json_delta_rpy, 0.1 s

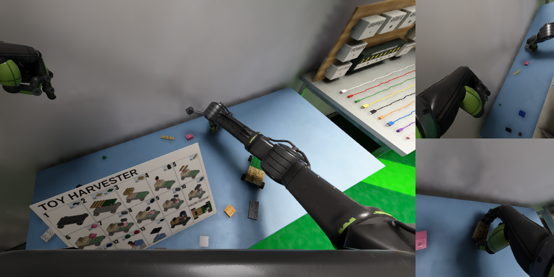R 634 -28 782, 0 0 -100, 98 -20 0, 43, tips 15 18 124, 24 75 125, 7 75 125, -10 41 62, -21 40 56. L 396 358 1170, -1 -1 -100, -99 17 0, 0, tips 21 -43 81, 18 -44 123, 6 -43 75, -10 -40 66, -22 -39 60. Base. Head 0 54. Camera 96 3 1415, 59 0 -81, 0 -100 0

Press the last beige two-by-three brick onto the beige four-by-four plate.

{"right": {"position": {"x": -0.1, "y": -0.3, "z": 19.6}, "grip": 0.29, "ring": {"ring_x": 0.1, "ring_y": -0.1, "ring_z": -1.7}}}
